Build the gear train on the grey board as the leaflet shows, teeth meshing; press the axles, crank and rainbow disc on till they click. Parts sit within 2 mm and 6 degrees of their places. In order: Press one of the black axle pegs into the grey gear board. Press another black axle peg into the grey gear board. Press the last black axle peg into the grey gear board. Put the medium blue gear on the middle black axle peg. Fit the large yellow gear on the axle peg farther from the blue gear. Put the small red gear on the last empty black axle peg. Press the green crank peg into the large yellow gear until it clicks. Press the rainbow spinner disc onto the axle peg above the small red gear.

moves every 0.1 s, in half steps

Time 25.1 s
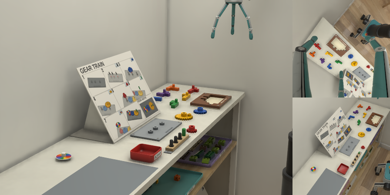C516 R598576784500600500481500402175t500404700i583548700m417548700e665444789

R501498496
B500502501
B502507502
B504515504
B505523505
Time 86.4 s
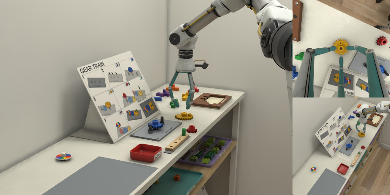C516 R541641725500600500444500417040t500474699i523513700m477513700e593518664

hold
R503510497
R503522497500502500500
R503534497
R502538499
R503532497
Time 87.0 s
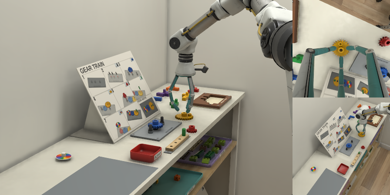C516 R541645725500600500443500418040t500474699i523513700m477513700e592521665

R503522497
hold
R501502498
hold
hold
hold
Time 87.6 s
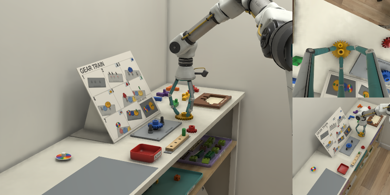C516 R541649725500600500443500418040t500474699i523513700m477513700e592523666

Rt500502500i497498500m503498500
Rt500504500i495497500m505497500
Rt500504500
Rt500504500i495497500m505497500
Rt500504500i495497500m505497500
Rt500504500i495497500
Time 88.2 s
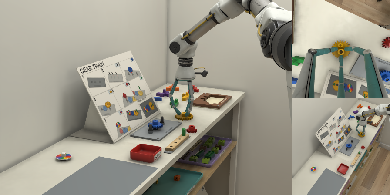C516 R541649725500600500443500418025t500480699i516509700m484509700e592523666

Rt500504500i495497500m505497500
Rt500504501i499499500m501500500
Rt500502499i495497498m505497498
Rt500506498i490494496m510494496
Rt500507496i488493495m512493495
Rt500508497i489494496m510494496
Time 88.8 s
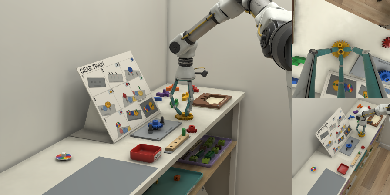C516 R541649725500600500443500418019t500482699i513507699m487508699e592523666

hold
Rt500507498
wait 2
R503482497500496500500
R501468496500492500500
R500446494500480500500e504484495
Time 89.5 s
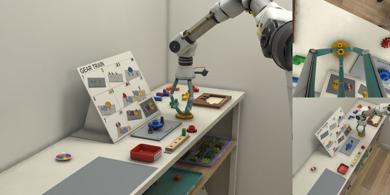C516 R541648725500600500444500417019t500483698i513507699m487508699e592522665

R495432488500468500500e506478493
R487428480500458500500e509474492
R479434471500454500500
R474450461500452500500
R467464455500452500500
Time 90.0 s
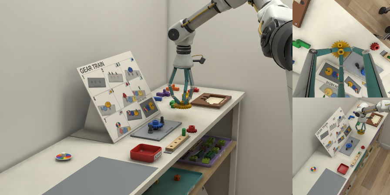C516 R538635721500600500469500405019t500483698i513507699m487507699e595514663

R464478452500450500500
R463488449499450502500
R461494449499450502500
R463496449499452502500
R461496447500452500500e490516505
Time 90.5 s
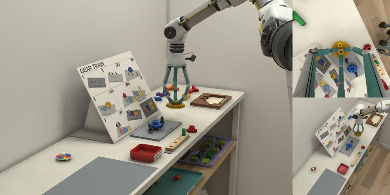C516 R530633711500600500504500400019t500483698i513507699m487508699e596513662

R459496446500452500500e488516505
R460498445500452500500e486518506
R458500444500452500500
R459502446499456502500
R462506451499464502500
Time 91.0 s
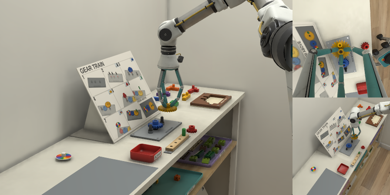C516 R521633700500600500537500407019t500483698i513507699m487508699e594514663

R472514461499472502500
R483520472500480500500
R492516485
R498508493
R501502496
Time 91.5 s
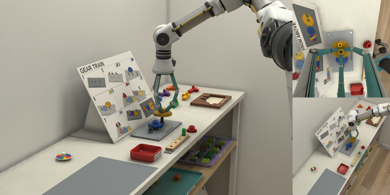C516 R517636695500600500550500413019t500483698i513507699m487507699e593518664

hold
hold
Ri488495496
hold
hold
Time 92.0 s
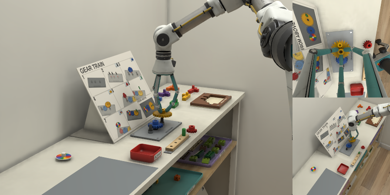C516 R517637695500600500549500413019t500483698i513508699m487507699e593518664

R500502500498504499500
R499506502497508497500
R499510502497510497500
R500512500
R502512499
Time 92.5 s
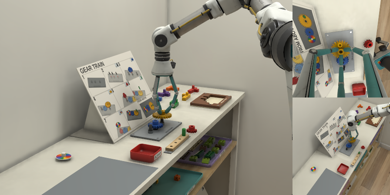C516 R517639696501600498546498411019t500483698i513508699m486507699e592520665

R503512497
R502512499
R501512498
R501512496
R503510497t500505499i491495497m509495497
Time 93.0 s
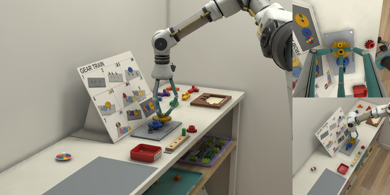C516 R517642696501600498545498411019t500483698i513508699m486507699e591522665

R503508497t500504499i493496497m507496497
R502506499
R501504498m507496498
R501502498
hold
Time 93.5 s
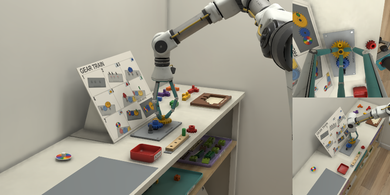C516 R517644695501600498545498411020t500482699i513508699m486508699e590524666

hold
hold
R502498499t500502500i496498499m504498499
Rt500501500i500500501m501500500
Rt500499500i501500500m499500500
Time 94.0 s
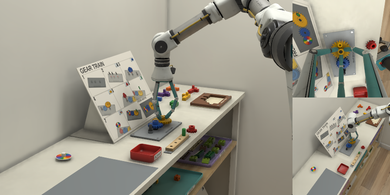C516 R517644696501600498545498411021t500482699i514508700m486508700e590524666

Rt500498500i501501500m498501500
R503496497t500497500i502501499m498501500
R503492497t500497500i502501500m498501500
R503478497t500494500i507504500m493504500
R505464497504500501500t500496500i507504500
R517454491513500506500t500497500
